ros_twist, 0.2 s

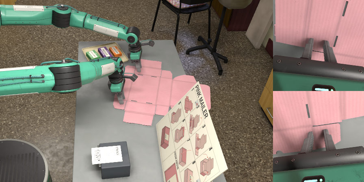R 714 -37 817, 20 -7 -98, -33 -95 0, 26. L 851 202 817, 21 -7 -98, -33 -95 0, 26. Base. Camera 513 -1128 1847, 18 73 -66, 98 -20 5

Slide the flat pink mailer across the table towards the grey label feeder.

right_twist: {linear: {x: -0.065, y: -0.046, z: 0.001}, angular: {x: 0.00, y: -0.04, z: -0.02}}
right_gripper: {position: 0.026}
left_twist: {linear: {x: -0.069, y: -0.041, z: 0.001}, angular: {x: 0.00, y: 0.00, z: 0.00}}
left_gripper: {position: 0.026}
cmd_vel: {linear: {x: 0.000, y: 0.000}, angular: {z: 0.00}}
